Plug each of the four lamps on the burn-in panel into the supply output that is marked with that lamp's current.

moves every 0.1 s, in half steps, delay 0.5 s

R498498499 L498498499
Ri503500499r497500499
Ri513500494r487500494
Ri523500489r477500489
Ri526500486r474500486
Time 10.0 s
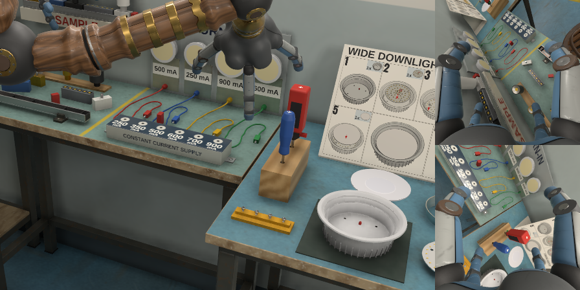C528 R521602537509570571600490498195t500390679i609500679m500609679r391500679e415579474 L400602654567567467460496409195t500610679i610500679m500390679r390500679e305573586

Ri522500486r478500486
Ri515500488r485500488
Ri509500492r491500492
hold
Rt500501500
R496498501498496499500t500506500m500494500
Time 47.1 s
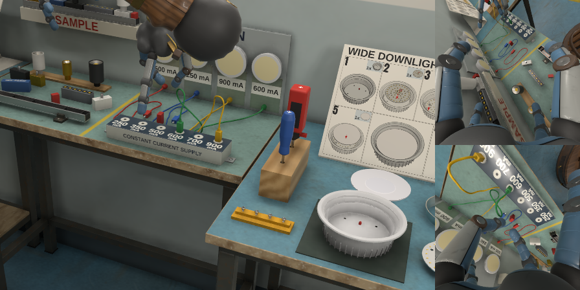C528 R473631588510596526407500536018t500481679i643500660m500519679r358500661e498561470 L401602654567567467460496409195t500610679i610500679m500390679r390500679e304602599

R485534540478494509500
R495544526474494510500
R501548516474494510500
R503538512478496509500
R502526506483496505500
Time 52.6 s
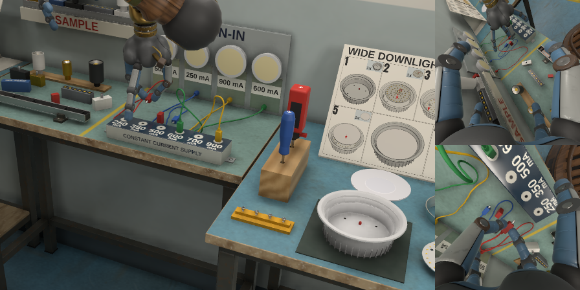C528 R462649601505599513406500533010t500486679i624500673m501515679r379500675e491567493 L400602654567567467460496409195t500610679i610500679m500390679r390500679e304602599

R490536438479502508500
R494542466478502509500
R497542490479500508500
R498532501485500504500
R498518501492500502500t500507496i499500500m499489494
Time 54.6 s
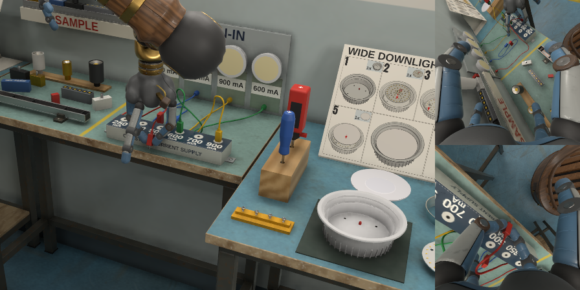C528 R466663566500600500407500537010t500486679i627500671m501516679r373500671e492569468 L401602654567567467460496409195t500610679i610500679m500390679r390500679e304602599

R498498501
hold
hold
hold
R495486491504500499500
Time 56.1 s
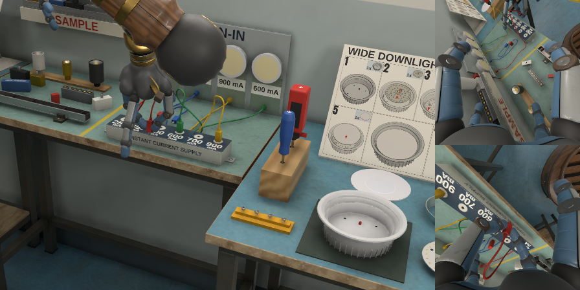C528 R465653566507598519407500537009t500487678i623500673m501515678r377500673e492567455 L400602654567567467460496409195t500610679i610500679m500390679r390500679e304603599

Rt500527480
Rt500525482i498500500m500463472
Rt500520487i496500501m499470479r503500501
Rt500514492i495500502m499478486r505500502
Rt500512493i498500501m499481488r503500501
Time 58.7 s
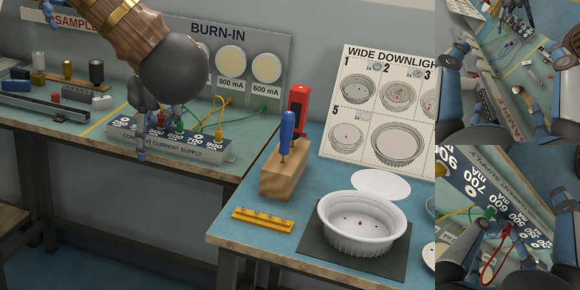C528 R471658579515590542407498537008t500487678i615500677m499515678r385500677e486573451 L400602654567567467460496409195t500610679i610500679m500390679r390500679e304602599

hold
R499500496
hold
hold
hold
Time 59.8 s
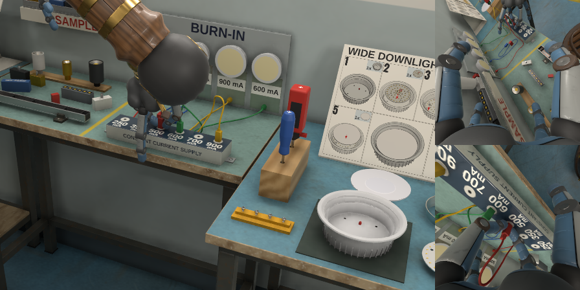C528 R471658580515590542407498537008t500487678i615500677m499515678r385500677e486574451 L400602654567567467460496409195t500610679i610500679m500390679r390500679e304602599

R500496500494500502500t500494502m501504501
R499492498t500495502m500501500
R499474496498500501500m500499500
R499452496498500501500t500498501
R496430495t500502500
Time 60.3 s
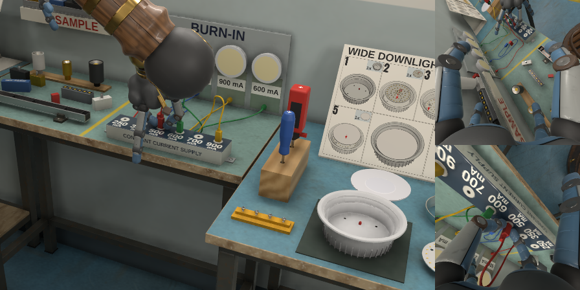C528 R471659580512592536407498537015t500483677i638500664m500518678r360500662e488572455 L400602654567567467460496409195t500610679i610500679m500390679r390500679e304602599

R496414495498500499500t500503500
R499416504496500499500t500503499
R502430520494498502500
R506448542492500502500
R511466559490502503500
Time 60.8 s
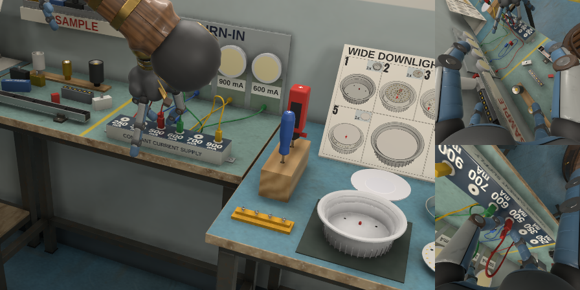C528 R471653579511594533407498537024t500477680i644500659m500521679r354500657e491569457 L401602654567567467460496409195t500610679i610500679m500390679r390500679e304602599

R516484577488500503500
R518498584487500506500
R517506578485502506500
R515512566483502507500
R513520550481502508500
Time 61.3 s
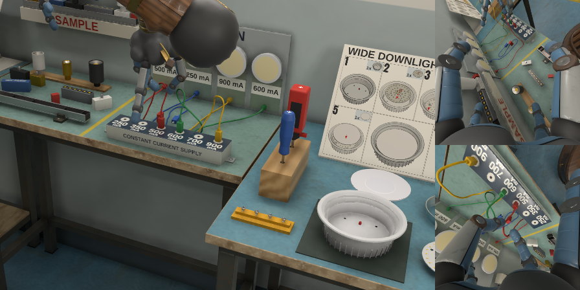C528 R472633583511595529407499537021t500480679i644500659m500520679r354500657e497561464 L401602654567567467460496409195t500610679i610500679m500390679r390500679e304602599

R510526535478504509500
R507530523474504510500
R504534515474504510500
R503528510479502508500
R502518506485502506500
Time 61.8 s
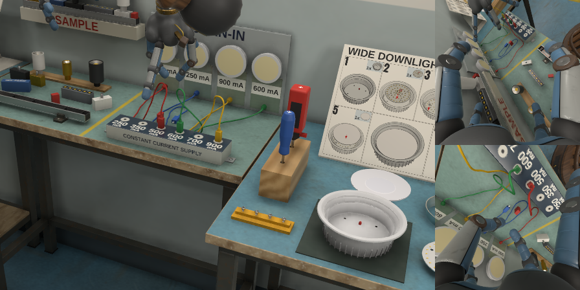C528 R476633604505599515408499538020t500480679i644500659m500520679r354500657e498557492 L401602654567567467460496409195t500610679i610500679m500390679r390500679e304603599

hold
R499500498
hold
hold
R499500498
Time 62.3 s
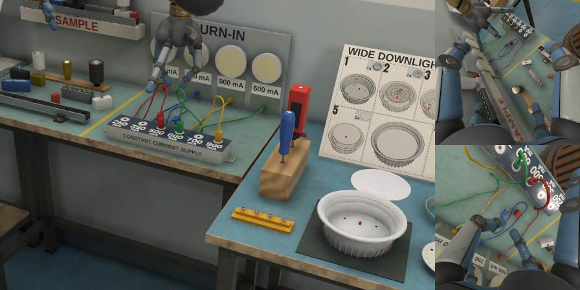C528 R478642610495599491409499541021t500480679i644500659m500520679r354500657e492555513 L400602654567567467460496409195t500610679i610500679m500390679r390500679e304603599

hold
hold
hold
hold
hold
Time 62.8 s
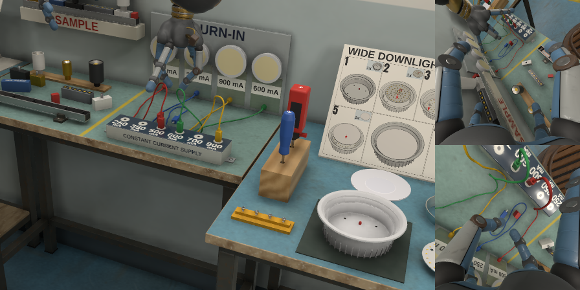C528 R478643610494599488409499542021t500480679i644500659m500520679r354500657e491554516 L400602654567567467460496409195t500610679i610500679m500390679r390500679e304603599

R499498496
hold
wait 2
R502518499
R502540499e486510517
R500552500500502500500
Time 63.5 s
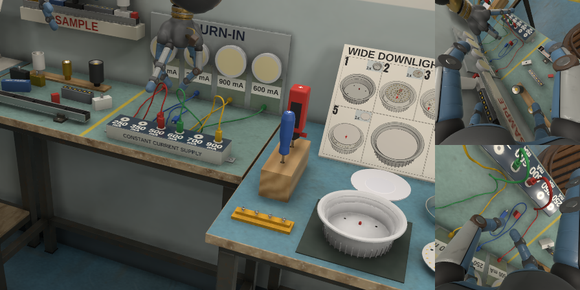C528 R478643610494599488409500542021t500480679i644500659m500520679r354500657e491555516 L400602654567567467460496409195t500610679i610500679m500390679r390500679e304603599

R502554501
R501558502
R502558499501502498500
R501552498
R499546498
R499530498
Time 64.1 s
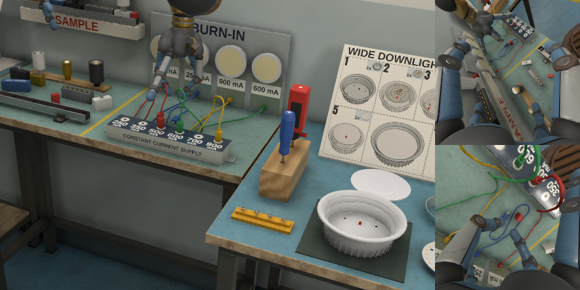C528 R479651610494599488409499542020t500480679i644500659m500520679r354500657e489557517 L400602654567567467460496409195t500610679i610500679m500390679r390500679e304602599

R498516499e493500512
R499506498
hold
hold
Rt500502500m499497500
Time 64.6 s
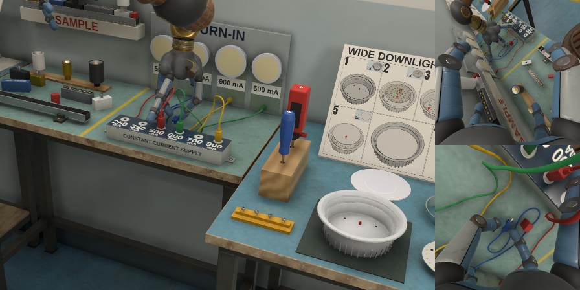C528 R479666611494599488410500544021t500480679i644500659m500520679r354500657e483563520 L400602654567567467460496409195t500610679i610500679m500390679r390500679e304602598

Rt500504500m500495500
Rt500504500
Rt500505500m500495500
Rt500501500m499499500
Rt500504498i501500499m499494497r502500501
Rt500507496i498500502m499489494r506500505
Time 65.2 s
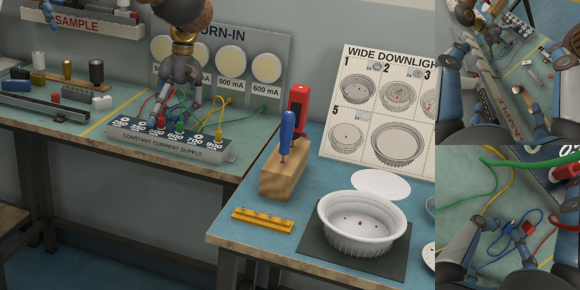C528 R479668611494599488410500543020t500480679i644500659m500520679r354500657e483563521 L400602654567567467460496409195t500610679i610500679m500390679r390500679e304602599

Rt500509495i493500506m499486493r508500506
Ri490500508r508500506
Ri490500508r508500506
Ri490500508r508500506
Rr508500505
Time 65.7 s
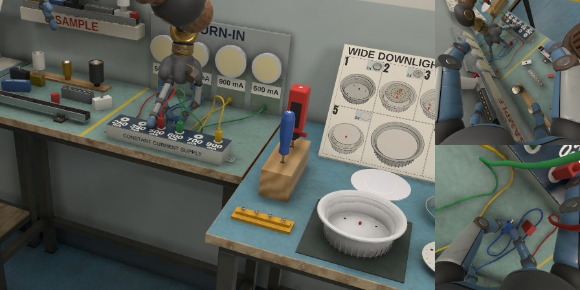C528 R479668611494599488410500544012t500484679i644500659m501516679r355500658e483563521 L400602654567567467460496409195t500610679i610500679m500390679r390500679e304602599

Ri489500508r508500505
R499500496r508500505
R497480490r508500505
R497458484504500499500i492500506r508500505
R497436474511504495500i492500505r508500505
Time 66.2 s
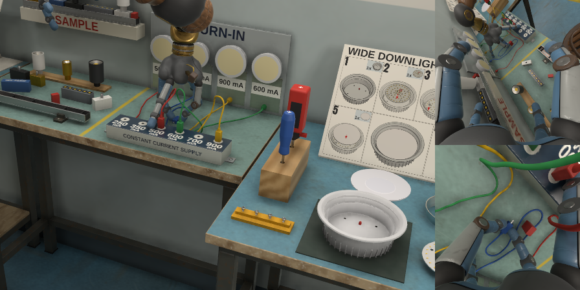C528 R479668611494599488410500544010t500485679i641500663m499514679r362500664e483563521 L400602654567567467460496409195t500610679i610500679m500390679r390500679e304602599

R494422464516510491500r507500504
R491416455520510490500r507500504e543488412
R485412450524510489500i496500502r507500504
R476414447524506489500i495500503r506500503
R467422443520500490500r505500503
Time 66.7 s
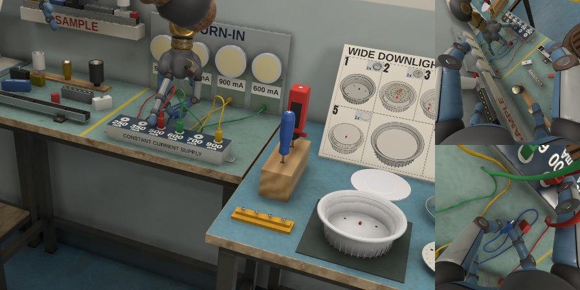C528 R479660608496600492411500545010t500485679i630500670m499514679r373500671e488562513 L400602655567567467460495409195t500610679i610500679m500390679r390500679e304602599

R455428440518494491500i496500502
R447434440518490491500
R441444455514488492500e509490458
R433456478510488493500i498500501
R424474505507490496500
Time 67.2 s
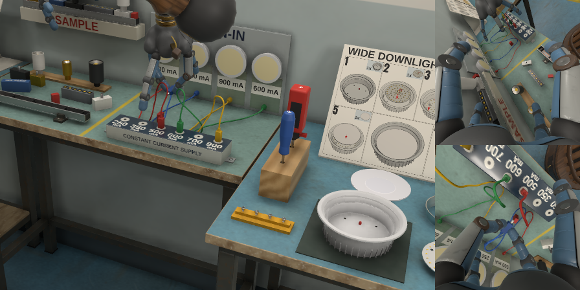C528 R475639597507599512414500551010t500485679i623500674m499514679r382500676e496560491 L400602654567567467460496409195t500610679i610500679m500390679r390500679e304603599

R417490529504490499500
R423504529500492500500t500507496m501489494
R435514513498494501500t500505498i500500499m501493497r498500499
R453528481496496501500t500504498i503500498m501494497r494500497
R470538446495498504500i506500496r491500496
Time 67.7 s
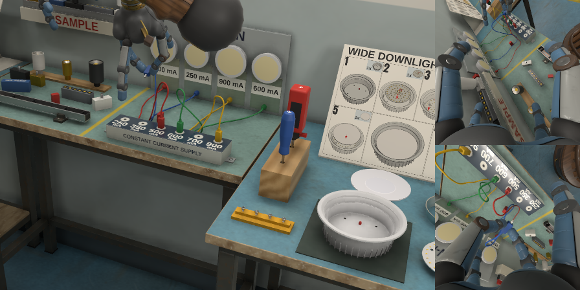C528 R459623587513595528409500542010t500485679i620500676m499514679r384500677e499559475 L400602654567567467460496409195t500610679i610500679m500390679r390500679e304602599

R484550432491498505500i507500496r491500495
R492562436485498506500i506500497m500493496
R497578455479500508500
R501588477476500509500t500506497i501500500m500492495r500500499
R501584489476500509500i496500502m500491495r503500502
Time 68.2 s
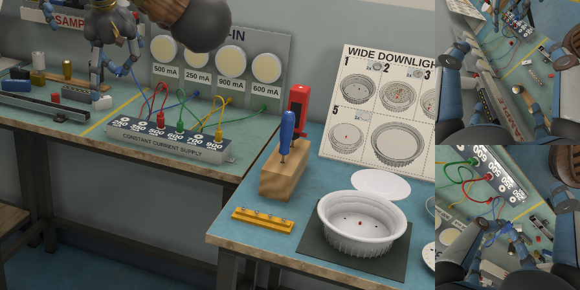C528 R442628589511596527407501537011t500484679i620500675m500515679r381500676e495564486 L400602655567567467460495409195t500610679i610500679m500390679r390500679e304602599

R501570496479500508500t500507496i494500503m501490495r506500503
R500548500485500506500t500508496i494500503m501489494r506500503
R502528499491500505500t500509495i494500503m501488493r506500503
R499516496i495500503r505500502
R498512494t500506497m500491495
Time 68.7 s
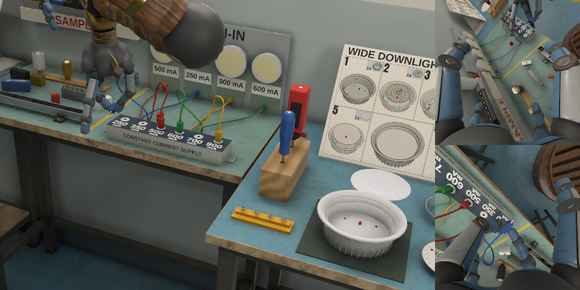C528 R440649576504599510407500536011t500484679i627500672m499515679r375500672e492569480 L401602654567567467460496409195t500610679i610500679m500390679r390500679e304602599

R499512496t500504498i502500499m500495497r498500499
R500512500i506500497r493500497
R500510500i508500496m500494497r491500496
R500508500i507500496r493500497
R501506502
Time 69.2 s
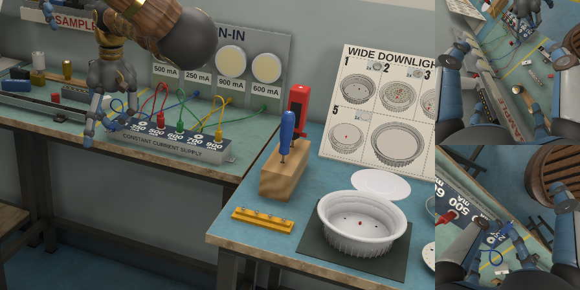C528 R440659575500600500407500536010t500485679i618500676m500514678r383500676e489572485 L400602654567567467460496409195t500610679i610500679m500390679r390500679e304602599

R501506502i503500498r497500498
R501504502
hold
hold
hold
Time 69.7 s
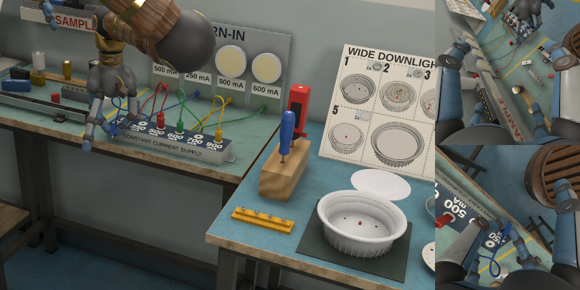C528 R440662575500600500407500536011t500485679i625500673m500515679r374500672e488573484 L400602654567567467460496409195t500610679i610500679m500390679r390500679e304602599

hold
hold
R498486492503500497500t500505497i502500499m500492496r498500499
R494472485509500495500t500509495i501500500m499486492r499500500
R494458487517500493500t500514492i496500502m500480488r504500502
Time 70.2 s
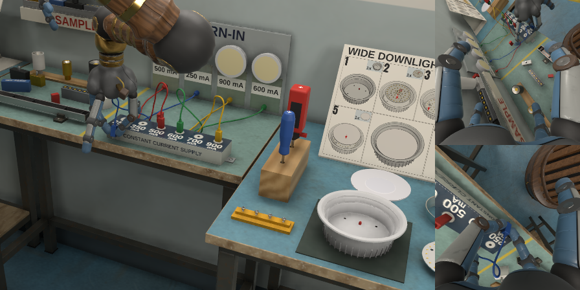C528 R440663576500600500407500536010t500485679i627500671m500515679r373500671e488573485 L400602654567567467460496409195t500610679i610500679m500390679r390500679e304602599

R496450493524500491500r508500504
R502456506528500490500i495500503m500480488r508500504
R508470519528500490500t500515491i494500503m500478486r507500504
R516490539528500490500t500514492i493500503m500479487r506500503
R520506553526500488500t500516491i495500502m500476485
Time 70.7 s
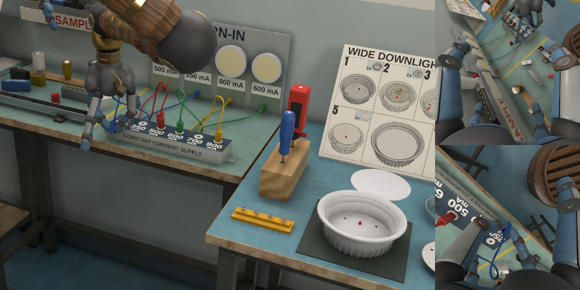C528 R440659574502600505407500536010t500485678i629500671m500515678r371500670e489573482 L400602654567567467460495409195t500610679i610500679m500390679r390500679e304602599

R518510549522500491500t500519488i496500502m500472481
R513508536517500493500t500521486m499468478
R507504517509500495500t500524484m499465474
R501500504504500499500t500526481m499462470r501500501
Rt500525483i499500500m500463472r502500501
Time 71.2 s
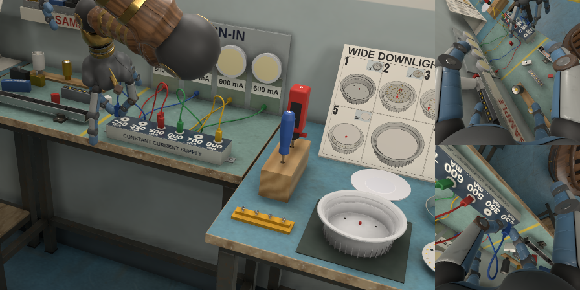C528 R443651582512594531407500537009t500486678i618500676m500514678r382500676e490572473 L400602654567567467460496409195t500610679i610500679m500390679r390500679e304602599

R499500498502500499500t500520487i496500501m500470479r504500502
Rt500514492i495500502m500477486r506500502
Rt500512493i498500501m500480488r503500501
R498498499i501500500r499500500
Rr497500499
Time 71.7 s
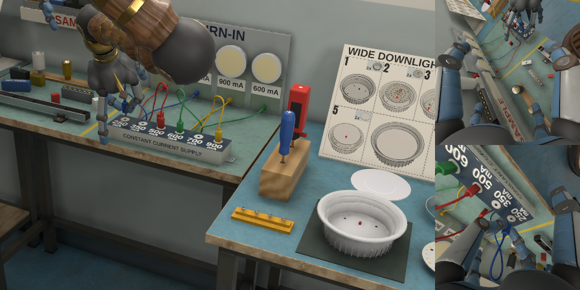C528 R446653589516590540407500537008t500486678i616500677m500514678r384500677e488574473 L400602654567567467460496409195t500610679i610500679m500390679r390500679e304602599

hold
Ri502500499r499500499
hold
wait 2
R498502499
R498506499501500502500
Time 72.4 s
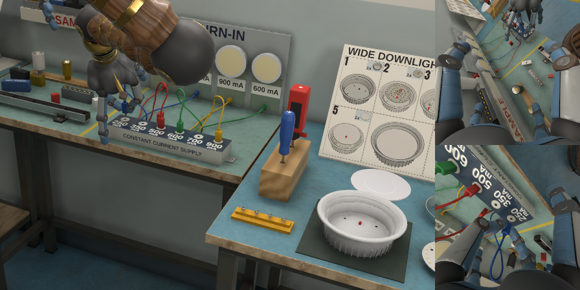C528 R446653589516590541407500537009t500486678i614500678m500514678r386500678e488574473 L400602654567567467460496409195t500610679i610500679m500390679r390500679e304602599

R498508499
R498510499501500502500
R498510499
R499508498
R501506498
R501508498
R499510498t500517490m500475484r499500500
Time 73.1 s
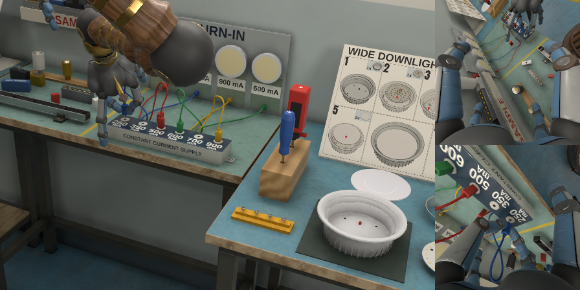C528 R445654589515590541407499537009t500486678i615500677m500514678r385500677e488574472 L400602654567567467460496409195t500610679i610500679m500390679r390500679e304602599

R499512498t500520487m500470480
R499516498t500523485m501467476
R499518498t500525483m501464473
R499520498t500527481m502461469
R499520498
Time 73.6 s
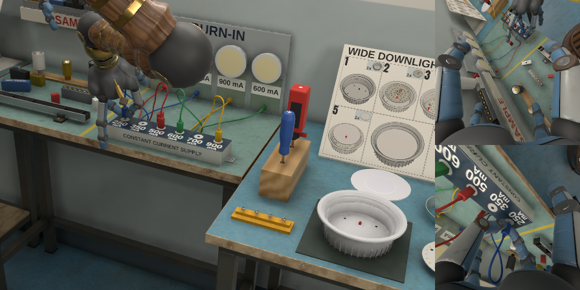C528 R445656589515590541407499537009t500486678i615500677m500514678r385500677e487575472 L400602654567567467460496409195t500610679i610500679m500390679r390500679e304602599

R499520498t500527481m502461469
R499526498
R499500498500500500500
hold
hold
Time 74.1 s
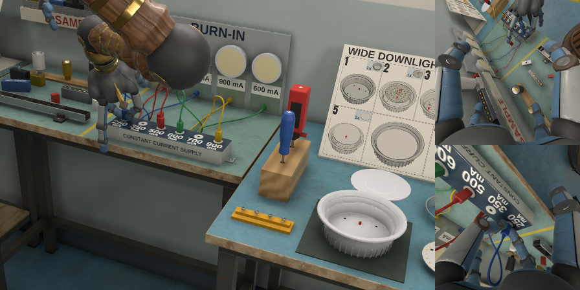C528 R445658589515590541407499537008t500487678i615500677m498514678r384500677e487576472 L400602654567567467460496409195t500610679i610500679m500390679r390500679e304602599

hold
hold
hold
R499498498
hold
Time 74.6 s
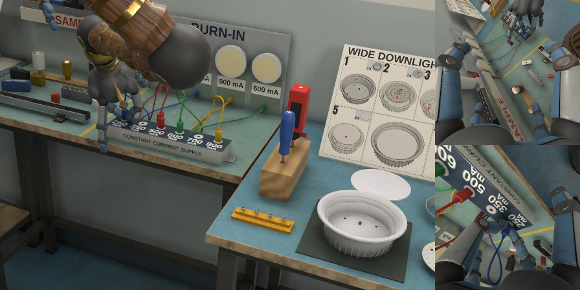C528 R445658589515590542407499536008t500487678i615500677m499514678r384500677e487576472 L401602654567567467460495409195t500610679i610500679m500390679r390500679e304602599

hold
hold
R499500498496500501500t500525483m500464473
R499500498492500502500t500512493m500482489
R499500498492500502500t500499500m501500500
R499502498494500502500m500501500
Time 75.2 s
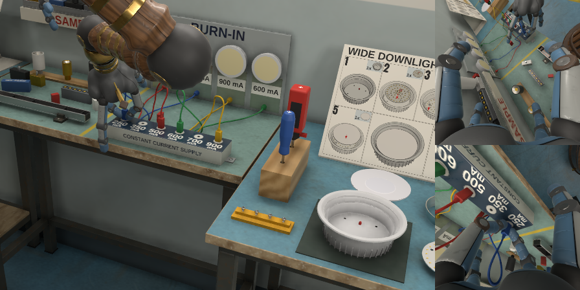C528 R445658589515590541407499537008t500487678i615500677m499514678r384500677e487576472 L400602654567567467460496409195t500610679i610500679m500390679r390500679e304602599

R499502498494500502500t500499500m500501500
R499500498495500504500t500498499m501501499
R499498498495500504500m501501499
R499492498496500501500t500498500m501501499
R497474490
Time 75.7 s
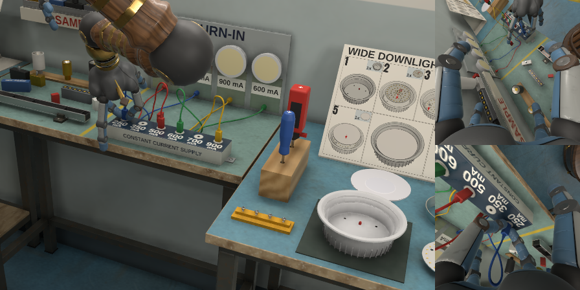C528 R445658589514592537407499537011t500485678i615500677m498515679r384500677e488575474 L400602654567567467460496409195t500610679i610500679m500390679r390500679e304602599

R491454478505500496500t500497500i502500499m500503500r498500499
R494436464509500495500t500491501i516500492m500509501r485500492
R497426455509500495500t500485501i520500489m501515501r480500489
R520434448t500482501i520500488m501518501r478500486
R543448448t500482500i514500490m501520500r484500489
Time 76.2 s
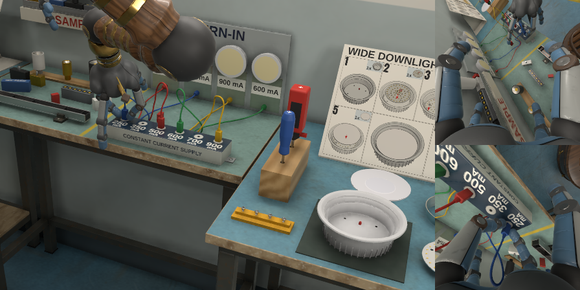C528 R445657589512594533407499537015t500483678i615500677m499518678r384500677e488574477 L401602654567567467460496409195t500610679i610500679m500390679r390500679e304602599

R565460445496500501500t500487500i511500491m500514500r489500491
R577466442494500502500i508500493
R581468443494500502500r498500498
R581468443492500502500
R579470442493500504500r497500497
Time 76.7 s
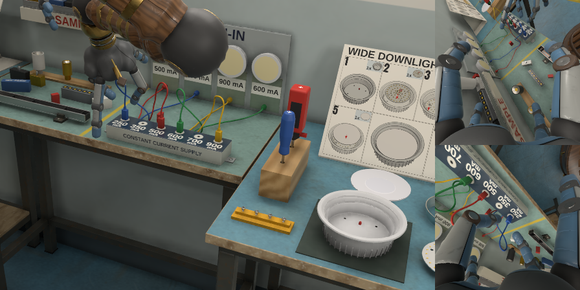C528 R447640578515591539407500536048t500465679i636500666m500533679r363500665e493567466 L400602654567567467460496409195t500610679i610500679m500390679r390500679e304602599

R575472445495500504500r495500496e506438436
R562476457496502501500
R543482469496502501500
R520490484r496500496
hold
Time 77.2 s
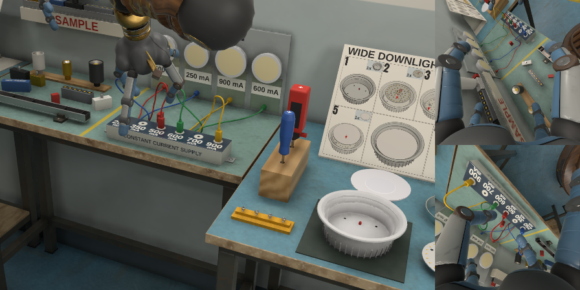C528 R469631562514593534407500536069t500455679i645500658m500544679r358500661e500549446 L401602654567567467460496409195t500610679i610500679m500390679r390500679e304602599

hold
Rr496500496
R498498499r497500497
hold
hold
